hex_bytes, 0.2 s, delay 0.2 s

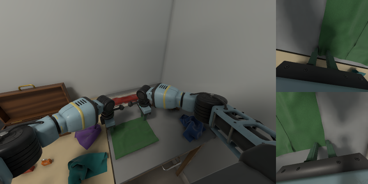R 37 564 460, 1 100 -1, -39 2 92, 27. L -164 564 371, -1 100 -1, 39 -1 -92, 27. Base. Head -17 37. Camera 1397, 0 60 80, 100 0 0

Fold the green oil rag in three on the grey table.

8017F080B80C805800CE68048097F3800800800D05800800800800800
